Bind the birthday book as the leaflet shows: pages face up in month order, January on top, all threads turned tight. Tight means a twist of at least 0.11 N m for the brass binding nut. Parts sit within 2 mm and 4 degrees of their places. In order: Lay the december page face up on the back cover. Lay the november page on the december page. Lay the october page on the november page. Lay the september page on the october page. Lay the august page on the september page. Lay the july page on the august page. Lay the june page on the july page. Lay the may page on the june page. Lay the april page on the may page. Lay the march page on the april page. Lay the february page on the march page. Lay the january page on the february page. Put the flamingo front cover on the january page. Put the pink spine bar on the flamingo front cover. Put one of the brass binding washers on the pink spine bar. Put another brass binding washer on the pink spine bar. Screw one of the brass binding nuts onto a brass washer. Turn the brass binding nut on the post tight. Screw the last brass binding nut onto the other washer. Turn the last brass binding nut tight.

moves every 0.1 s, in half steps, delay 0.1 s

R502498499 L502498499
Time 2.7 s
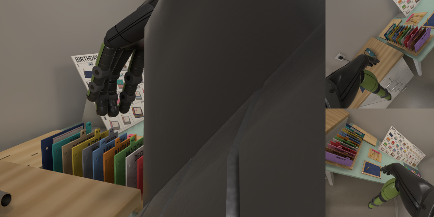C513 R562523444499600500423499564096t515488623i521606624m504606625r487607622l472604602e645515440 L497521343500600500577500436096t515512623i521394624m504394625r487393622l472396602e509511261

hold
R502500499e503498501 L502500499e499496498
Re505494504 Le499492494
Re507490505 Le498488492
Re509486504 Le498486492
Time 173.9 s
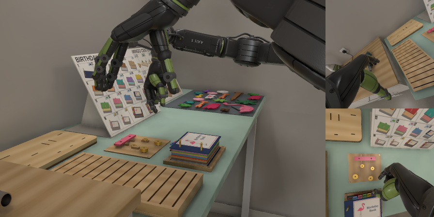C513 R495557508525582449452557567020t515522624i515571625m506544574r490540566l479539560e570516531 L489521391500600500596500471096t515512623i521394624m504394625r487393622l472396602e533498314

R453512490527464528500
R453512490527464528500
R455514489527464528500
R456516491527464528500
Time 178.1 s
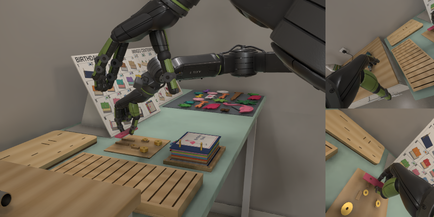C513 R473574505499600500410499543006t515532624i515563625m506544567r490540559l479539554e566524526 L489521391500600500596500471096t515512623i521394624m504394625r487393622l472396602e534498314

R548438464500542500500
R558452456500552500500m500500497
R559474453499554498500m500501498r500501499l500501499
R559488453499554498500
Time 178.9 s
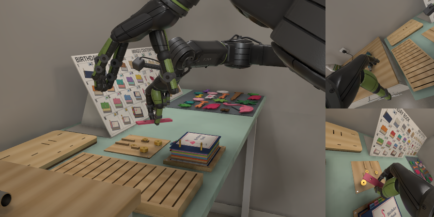C513 R496562486499600499462500593007t515532624i515563625m506545563r490542556l478542551e559516519 L489521391500600500596500471096t515512623i521394624m504394625r487393622l472396602e533498314

R560496452499556498500e473460456
R560496452499556498500e478448457
R561494454499554498500e482442455
R559494458499552498500e485450458
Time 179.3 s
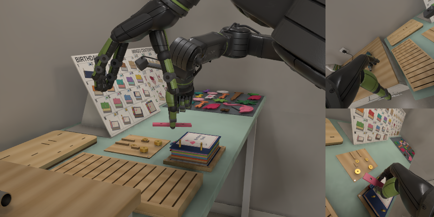C513 R508561476498600499502501600007t515532624i515563625m506545562r490542556l478542551e554507511 L489521391500600500596500471096t515512623i521394624m504394625r487393622l472396602e534498313

R552496462498546497500e489466465
R544500468498540497500e490478471
R529514479499526498500e493488479
R516526488499514498500e495490482
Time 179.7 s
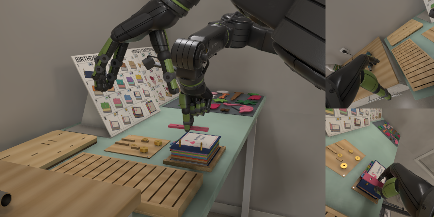C513 R518561468499600499534501594007t515532624i515563625m506545562r490542556l478542551e552499504 L489521391500600500596500471096t515512623i521394624m504394625r487393622l472396602e534498314

R507522496e497490486
R503510501e500488491
Re501486493
hold
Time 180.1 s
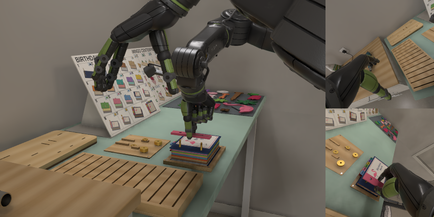C513 R519566467500600499537501593007t515532624i515563625m506545562r490542556l478542551e551497501 L489521391500600500596500471096t515512623i521394624m504394625r487393622l472396602e533498314

R503498501
hold
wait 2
R503500501e500494496
R502504499e499490489
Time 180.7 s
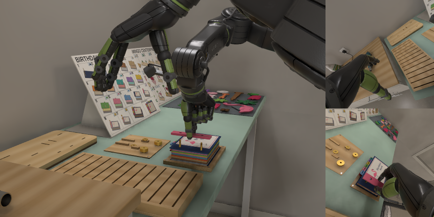C513 R519566467500600499537501593007t515532624i515563625m506545562r490542556l478542551e551495501 L489521391500600500596500471096t515512623i521394624m504394625r487393622l472396602e533498314

R502506499e498490488
R501506502e499490489
R501506502e499492489
R503506501e499498494
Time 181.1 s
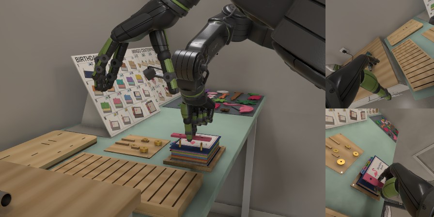C513 R519567467500600499537501593007t515532624i515563625m506545562r490542556l478542551e551493499 L489521391500600500596500471096t515512623i521394624m504394625r487393622l472396602e534498314

R503506501e497506499
R503508501
R501508502
R501508502
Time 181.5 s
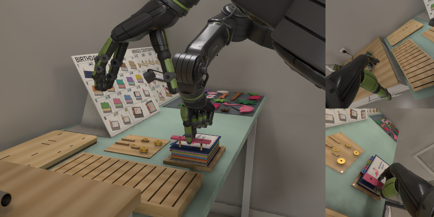C513 R519569467500600499537501593007t515532624i515563625m506545562r490542556l478542551e551494498 L489521391500600500596500471096t515512623i521394624m504394625r487393622l472396602e533498314

R503506501
R503506501
R503508501
R503508501
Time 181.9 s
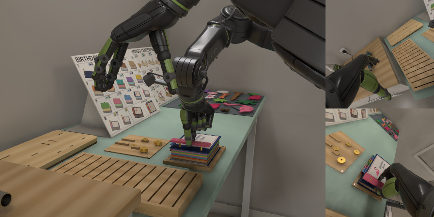C513 R519571467500600499537501593007t515532624i515563625m506545562r490542556l478542551e551495498 L489521391500600500596500471096t515512623i521394624m504394625r487393622l472396602e533498314

R503508501
R503508501
R503506501
R503498501
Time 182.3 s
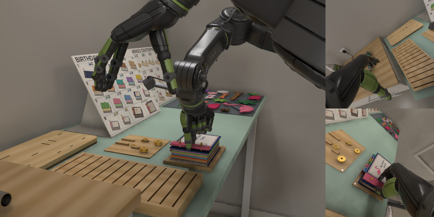C513 R519573467500600499537501593007t515532624i515563625m506545562r490542556l478542551e550496498 L489521391500600500596500471096t515512623i521394624m504394625r487393622l472396602e533498314

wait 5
Rt503522492i504479492r500501500
Rt501510497i501490497
Rt500499500i500501500r500499500
Rt500497500i500503500r500499500
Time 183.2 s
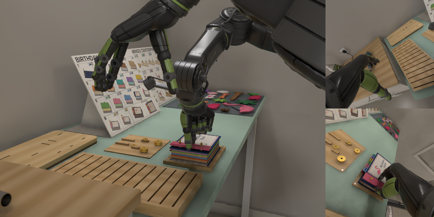C513 R519573466500600499537501593007t515532624i516563625m506545562r490543556l478542551e550496498 L489521391500600500596500471096t515512623i521394624m504394625r487393622l472396602e533498314

Rt500496500i500504500
Rt500493500i500506500m500500502r500499502l500499501
Ri500507500m500498507r500499506l501498505
Rt500497500i500506500m500498508r500499505l500499504
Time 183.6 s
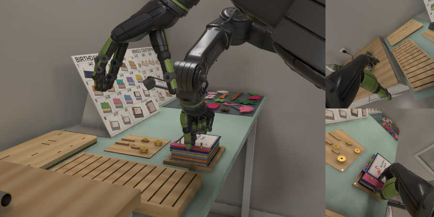C513 R519573466500600499537501593014t515527624i515567625m506545563r490542556l478542551e550496498 L489521391500600500596500471096t515512623i521394624m504394625r487393622l472396602e533498314

Ri499505500m500499507l501498504
R502494503i499503501m500501505r500500502l501498503
R502486503r500500502l501499503
R503476501i500497500r500500502
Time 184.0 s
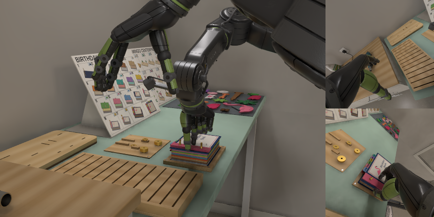C513 R519573467500600499537501593020t515524624i515574625m506543572r490540562l479539556e550496498 L489521391500600500596500471096t515512623i521394624m504394625r487393622l472396602e533498314

R503468501i500495500m500500501r500500502l500500502
R503466501r500500502
R503470501i500498500r500500502l500500501
R503480501
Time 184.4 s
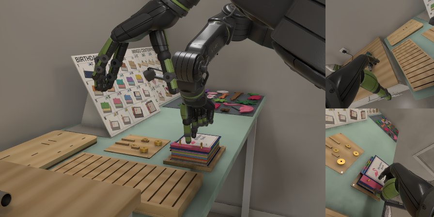C513 R519567467500600499537501593018t515524624i515571626m507543574r490540565l479538559e551493499 L489521391500600500596500471096t515512623i521394624m504394625r487393622l472396602e533498314

R501490502500502500500
hold
hold
hold
